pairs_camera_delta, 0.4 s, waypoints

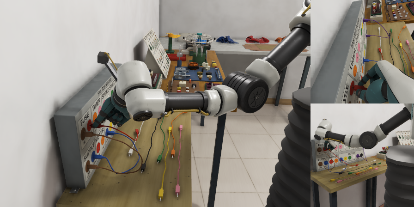R -167 57 730, -70 67 24, 26 -7 96, 0, tips 13 37 125, 16 57 127, 7 45 63, -10 43 56, -22 42 51. Base. Camera 532, 0 -91 -42

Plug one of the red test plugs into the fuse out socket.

position x=-15 y=-1 z=-3 rotation rx=-0.4 ry=+6.5 rz=+0.7 thumb thumb_x=+7 thumb_y=+31 thumb_z=-14 index index_x=+6 index_y=-33 index_z=-17 middle middle_x=+0 middle_y=+1 middle_z=-1 ring ring_x=+0 ring_y=+0 ring_z=+0 little little_x=+0 little_y=+0 little_z=+0 | base forward=+0 left=+0 turn_left=+0.0
